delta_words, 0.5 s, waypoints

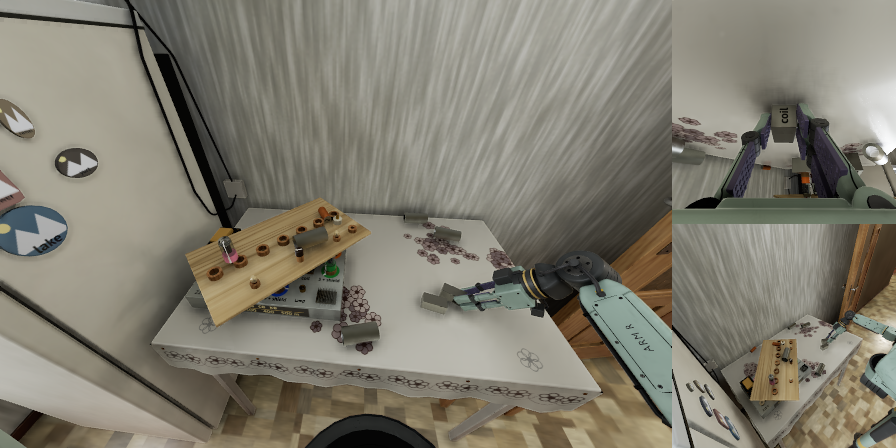R 357 534 360, -49 80 34, -56 0 -83, 31. Base. Head 20 38. Camera 564, 0 62 79, 100 0 0

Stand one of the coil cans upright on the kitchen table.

R up 105 near 1 tipaway 0 close 10 B500500500
